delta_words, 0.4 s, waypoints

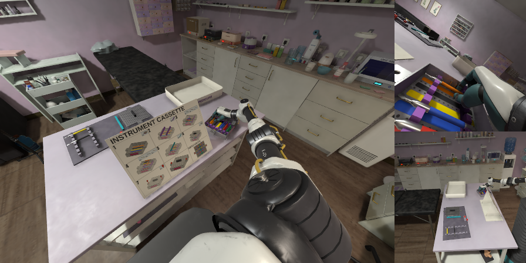R 126 599 692, -46 85 26, -68 -53 50, 1, tips 16 35 125, 16 56 125, 7 45 63, -10 43 56, -22 42 51. Base. Head -40 45. Camera 624, 1 73 69, 100 -1 0

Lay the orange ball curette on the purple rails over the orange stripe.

R up 1 near 1 open 4t500498500i500504500m500500500r500499500l500500500 B500500500
